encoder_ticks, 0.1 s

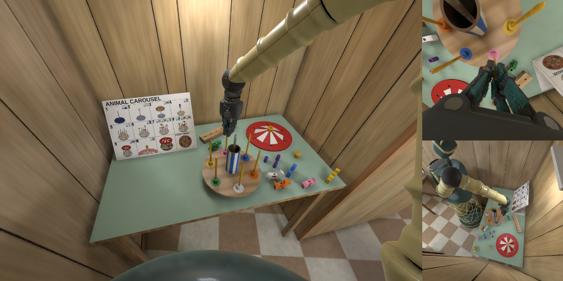R joints 139 8 27 104 -32 -45 71, 722 -49 193, 0 0 -100, 51 86 0, 6. Torso joints 580. Base. Head 3 43. Camera 133 3 674, 73 3 -68, 5 -100 0
3630,2134,2355,3227,1680,1531,2859,6,580,0,0,2048,2078,2536

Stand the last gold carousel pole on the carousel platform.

3626,2131,2352,3227,1679,1537,2859,0,580,0,0,2048,2080,2537
